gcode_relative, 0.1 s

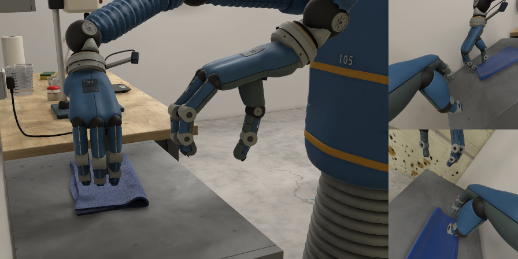R 834 56 80, 0 0 -100, 16 99 0, 40, tips 27 42 198, 37 107 200, 7 108 199, -22 109 194. L 671 257 176, 25 -4 -97, -96 14 -26, 91, tips 26 -16 198, 37 -133 199, 7 -133 199, -22 -133 194. Camera 1040 1042 457, -37 -88 -28, -92 39 -2

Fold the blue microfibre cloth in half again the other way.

T1 G91 G1 X-0.1 Y0.1 Z-0.5 A0.1 B0.0 C0.2 S40.5
T2 G91 G1 X0.0 Y0.1 Z0.0 A0.0 B0.0 C0.0 S90.3
